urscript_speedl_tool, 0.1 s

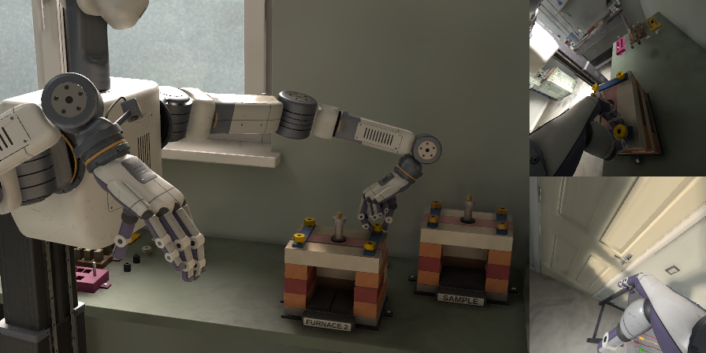R -136 405 939, 0 100 0, 91 0 -41, 96, tips 15 -12 123, 21 106 124, 4 106 125, -13 107 122, -28 104 102. L 277 688 1805, 0 100 0, 99 0 10, 20, tips 15 -29 124, 24 -64 125, 6 -64 125, -10 -43 56, -22 -41 51. Base. Camera 896, 0 30 95, 100 0 0

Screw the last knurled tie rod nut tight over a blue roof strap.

speedl(in_tool([0.000, 0.000, 0.000, 0.00, 0.00, 0.00]), a=5) # right
rq_move(0) # right
set_thumb([0.000, 0.000, 0.000]) # right
set_index([0.000, 0.000, 0.000]) # right
set_middle([0.000, 0.000, 0.000]) # right
set_ring([0.000, 0.000, 0.000]) # right
set_little([0.000, 0.000, 0.000]) # right
speedl(in_tool([0.000, -0.002, 0.004, 0.01, 0.00, -0.94]), a=5) # left
rq_move(196) # left
set_thumb([-0.001, 0.038, 0.005]) # left
set_index([0.001, -0.026, 0.005]) # left
set_middle([0.000, -0.026, 0.005]) # left
set_ring([0.000, 0.000, 0.000]) # left
set_little([0.000, 0.000, 0.000]) # left
set_base([0.000, 0.000, 0.00])
